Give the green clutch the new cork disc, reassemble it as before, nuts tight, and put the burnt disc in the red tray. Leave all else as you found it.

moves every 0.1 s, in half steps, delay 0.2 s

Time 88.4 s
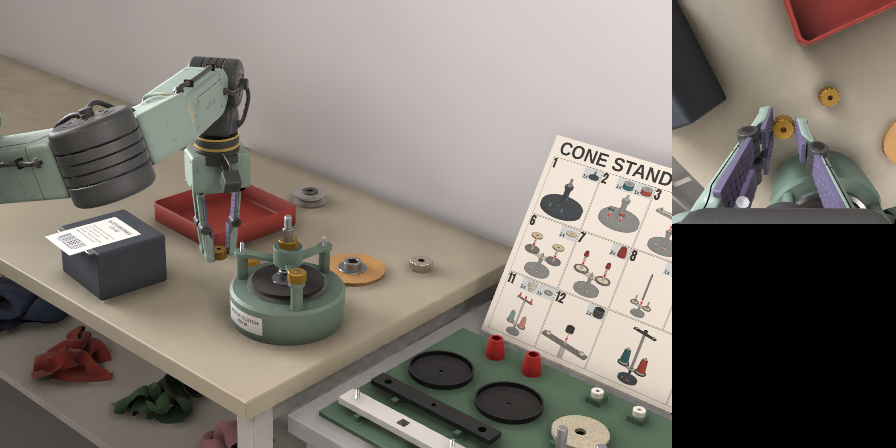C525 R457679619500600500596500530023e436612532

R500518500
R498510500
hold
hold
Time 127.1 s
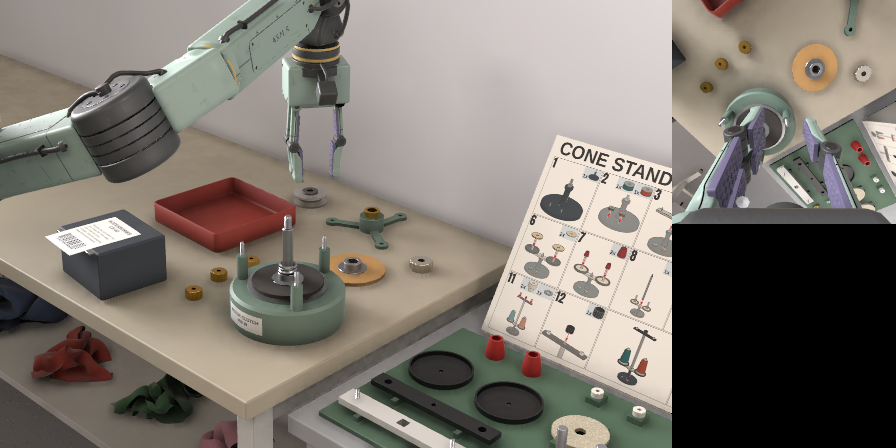C525 R492642612501600500598499521042e439606539

R478520450
R489526473
R497522490
R500512498
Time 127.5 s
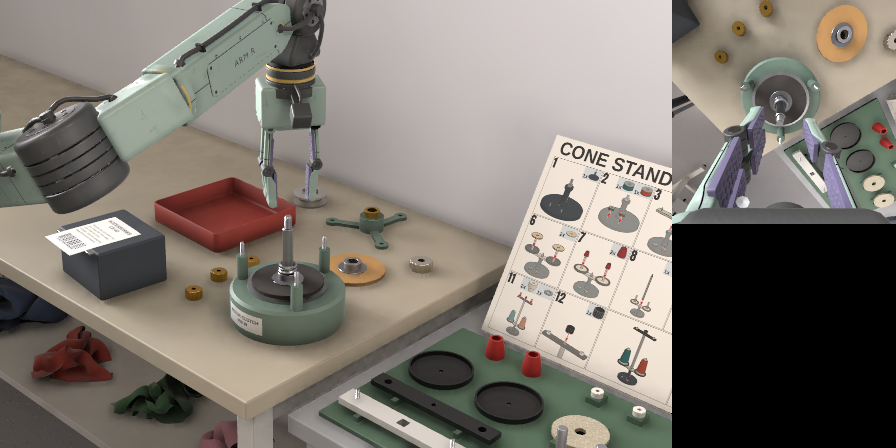C525 R484644594501600500598499521042e428609526

hold
hold
R500512500
R500526500
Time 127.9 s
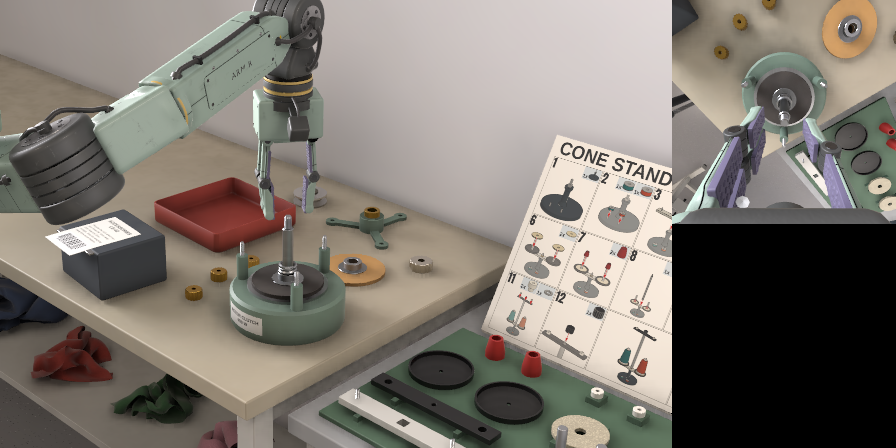C525 R483648592500600500598500521042e428611525

R500542500e499518492
R500554500e499522490
R500562498e498528488
R500560500e501530490
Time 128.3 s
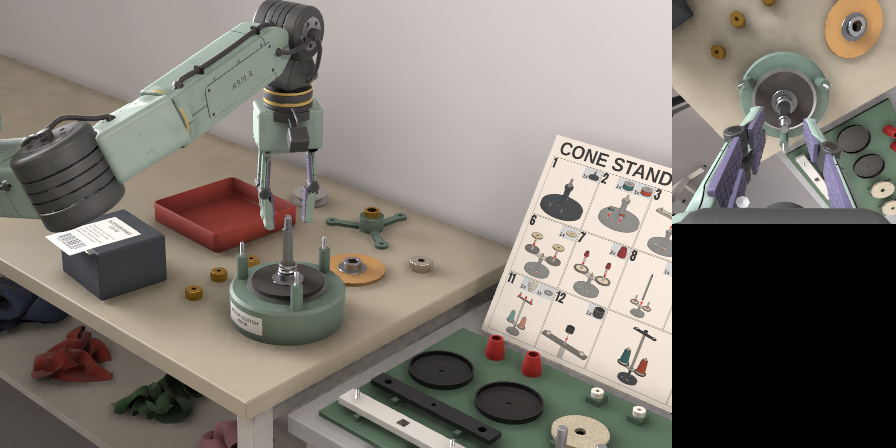C525 R483653592500600500598500521042e428613524

R500558500e501530492
R500552500e501526494
R500540500e499518494
R500524500500500500476
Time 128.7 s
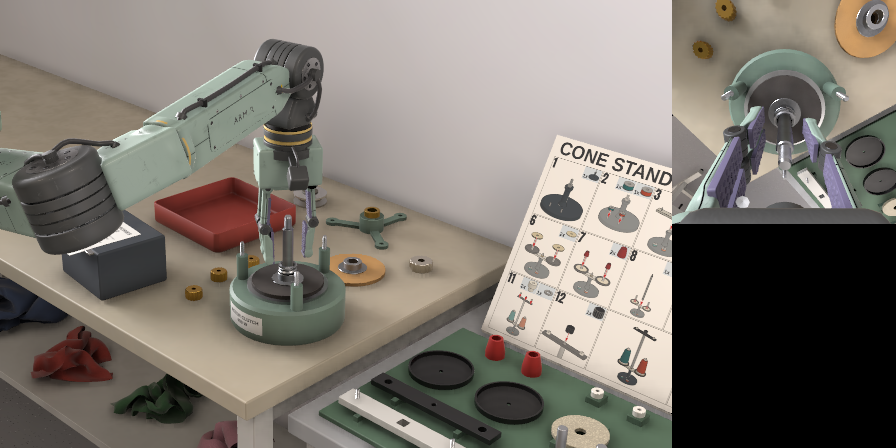C525 R483665592500600500598500521042e428619522

R500512500
R500504500
hold
hold
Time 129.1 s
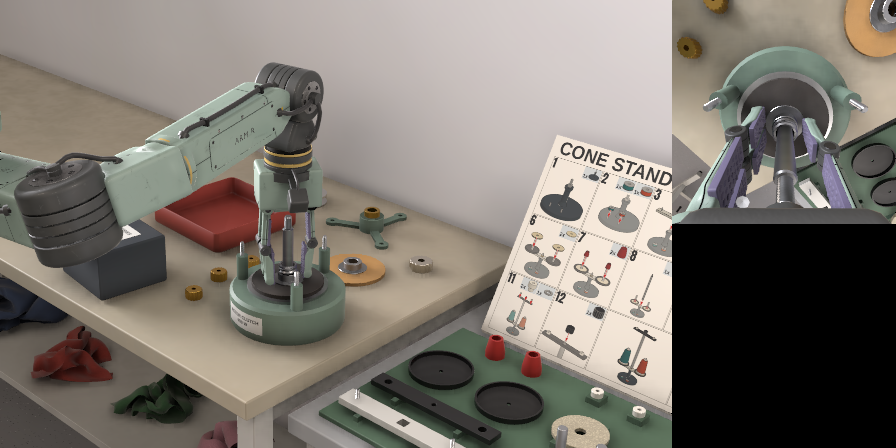C525 R483672592500600500598500521037e428622521

hold
hold
hold
R500498500
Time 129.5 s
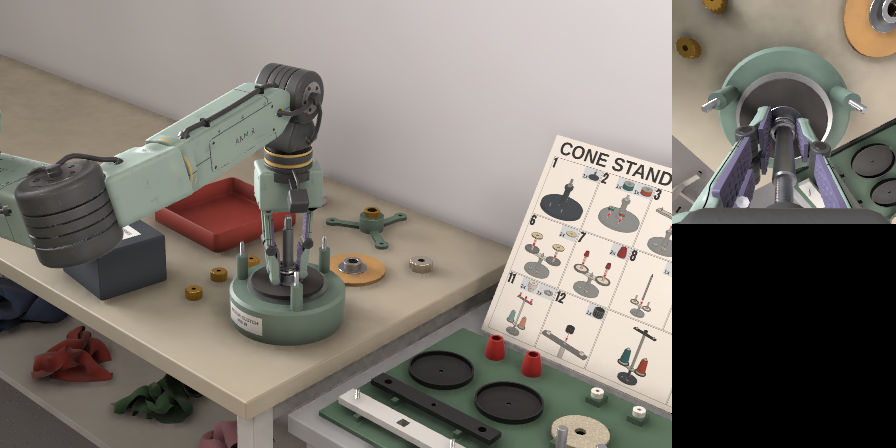C525 R483672592500600500598500521026e428622521

R500486500
R500472500
R500456500
R500446500
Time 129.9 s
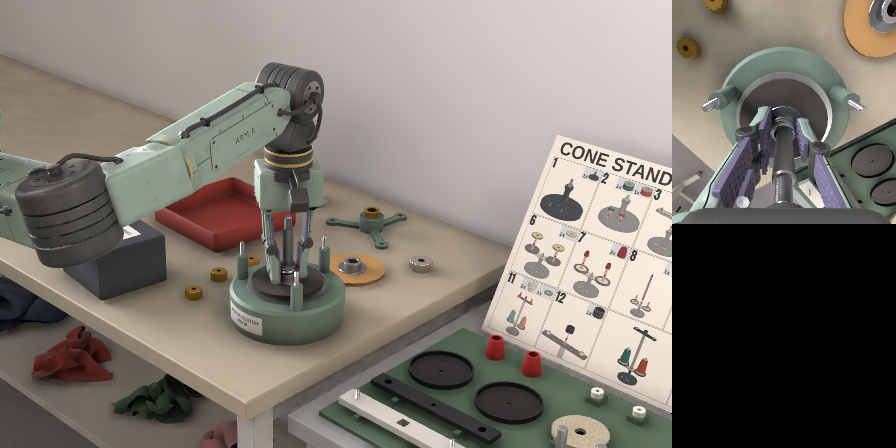C525 R483671592500600500598500521026e428622521

R500438500e497470506
R500438500e495464509
R500440498e497470508
R500442500e497472508
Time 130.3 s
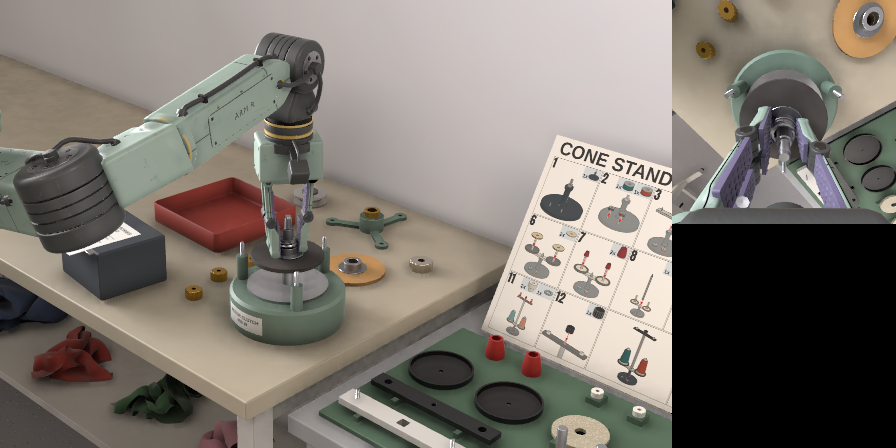C525 R483660592500600500598500521026e428617522

R500442502e499472510
R499440508e502470514
R500454528e513472525
R503472554e525476535
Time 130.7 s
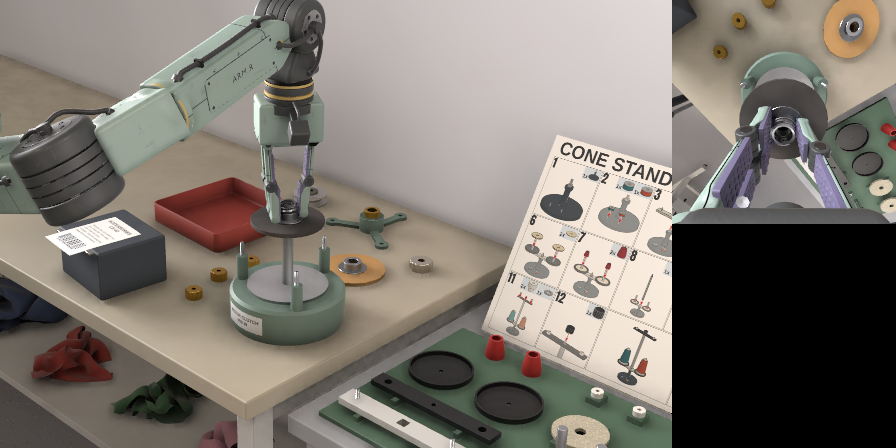C525 R483647592500600500598500521026e428611525

R505486584e541478551
R503496606e550480564
R503500617e554482574
R503500621e559498581
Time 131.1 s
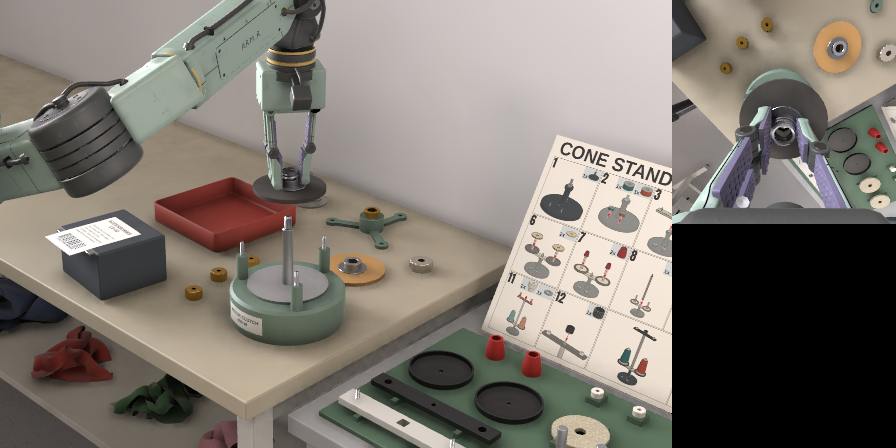C525 R484640603499600500598501521026e433605533

R503502621e563514587
R503512619
R503534600
R502558582
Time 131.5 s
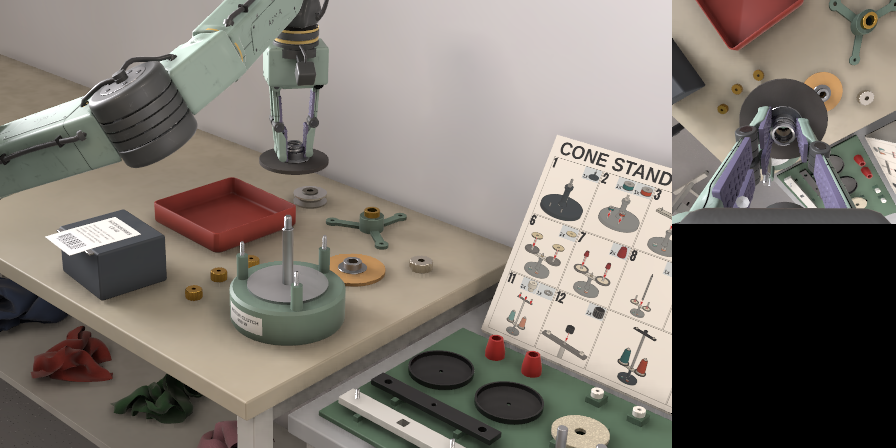C525 R484640625499600500598501521026e446604551

R502578550e521532526
R501592526e515538504
R501598508e511542489
R500600500
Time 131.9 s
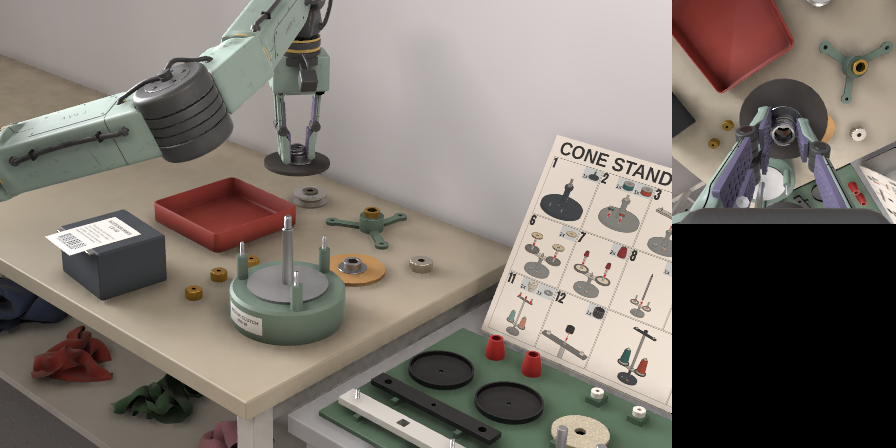C525 R485652646499600499598501521026e454609564

R500596498
R500586498e507540491
R500566500
R500546500
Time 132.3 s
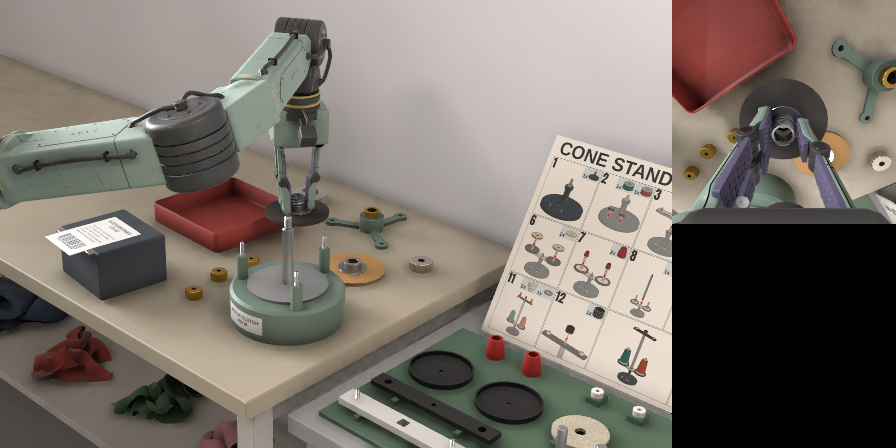C525 R485673647500600500598500521026e457619562

R500528500
R500518500
R500508500
hold
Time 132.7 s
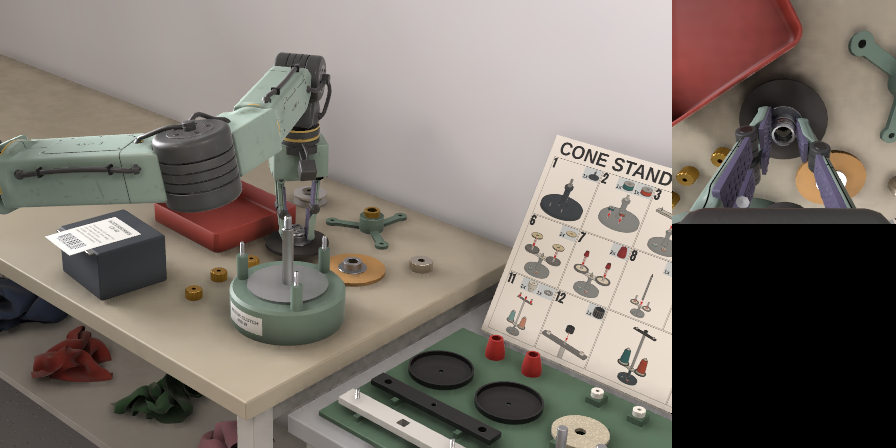C525 R485684647500600500598500521026e458624561

hold
R500500498500500500512
hold
R500500500
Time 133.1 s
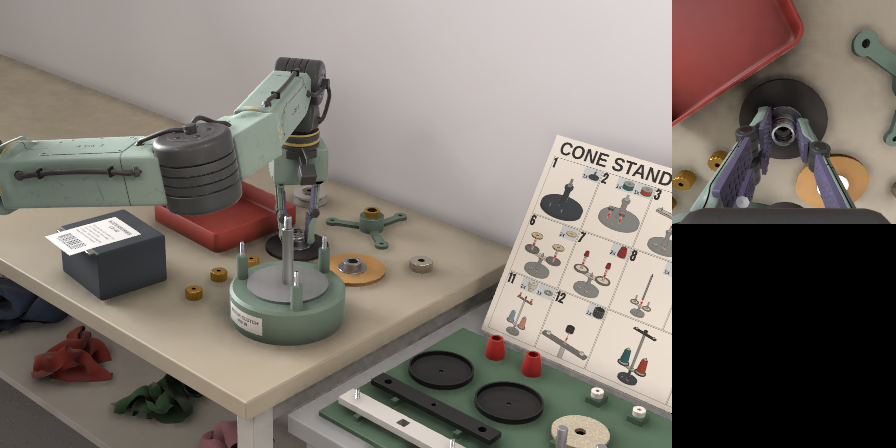C525 R485685647500600500598500521026e458625561

hold
hold
hold
hold
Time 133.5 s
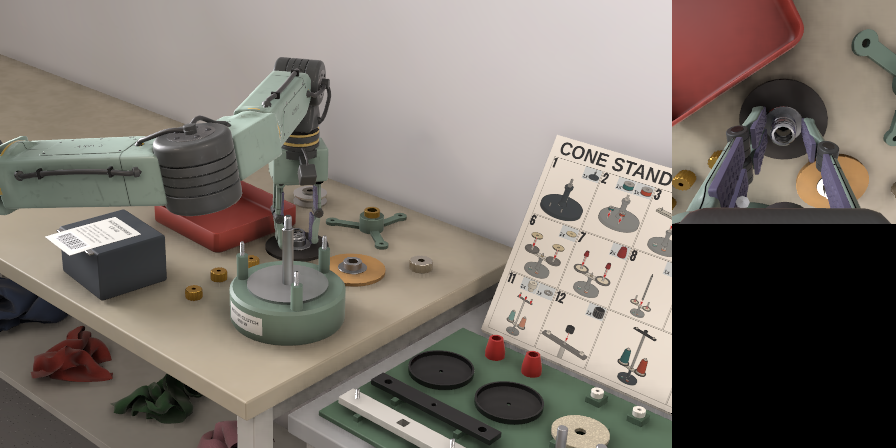C525 R485685647500600500598500521038e458625561

R500494500
R500490500
R500486500
R500488500
hold
R500498500
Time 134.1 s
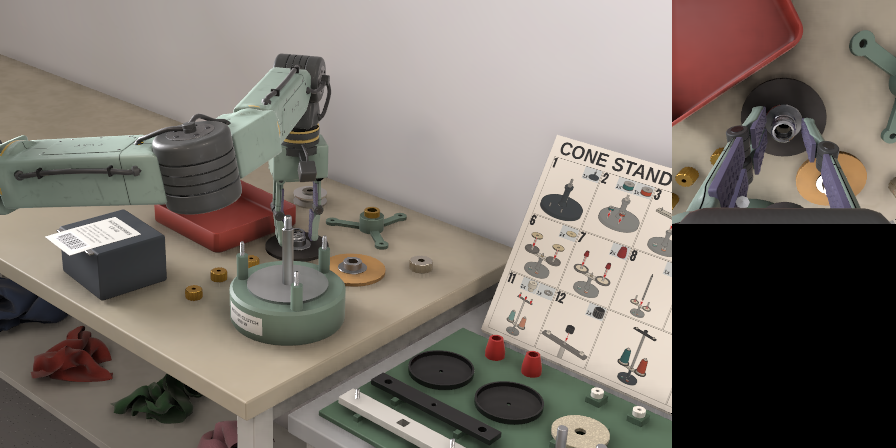C525 R485684647500600500598500521038e458624561

R500500500500500500479
hold
hold
hold
